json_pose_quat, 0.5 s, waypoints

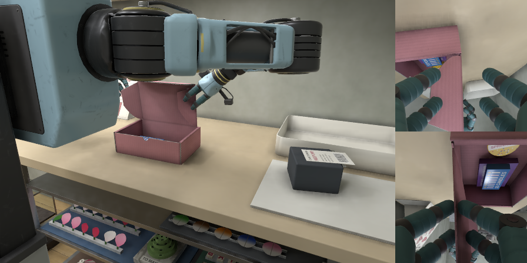R 520 -88 1018, 4 74 -67, -100 -1 -7, 0, tips 19 -13 130, 19 4 129, -19 13 127, -19 -11 129. L 507 206 1022, 13 -71 -69, 99 3 15, 43, tips 19 30 131, 19 -29 131, -19 -29 131, -19 29 131. Base. Camera -280 -493 1223, 85 40 -33, 43 -90 1
{"right": {"position": [0.520, -0.088, 1.018], "rotation": [0.309, -0.660, 0.632, 0.264], "gripper": 0.000, "thumb": [0.019, -0.013, 0.130], "index": [0.019, 0.004, 0.129], "middle": [-0.019, 0.013, 0.127], "ring": [-0.019, -0.011, 0.129]}, "left": {"position": [0.507, 0.206, 1.022], "rotation": [0.325, 0.663, 0.639, -0.216], "gripper": 0.043, "thumb": [0.019, 0.030, 0.131], "index": [0.019, -0.029, 0.131], "middle": [-0.019, -0.029, 0.131], "ring": [-0.019, 0.029, 0.131]}, "base": [0.000, 0.000, 0.000]}

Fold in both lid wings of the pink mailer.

{"right": {"position": [0.519, -0.088, 1.018], "rotation": [0.310, -0.660, 0.631, 0.264], "thumb": [0.019, -0.009, 0.128], "index": [0.019, -0.006, 0.124], "middle": [-0.019, 0.012, 0.127], "ring": [-0.019, -0.008, 0.128]}, "left": {"position": [0.512, 0.200, 1.022], "rotation": [0.332, 0.662, 0.636, -0.218], "gripper": 0.044, "index": [0.019, -0.030, 0.131], "ring": [-0.019, 0.030, 0.131]}}
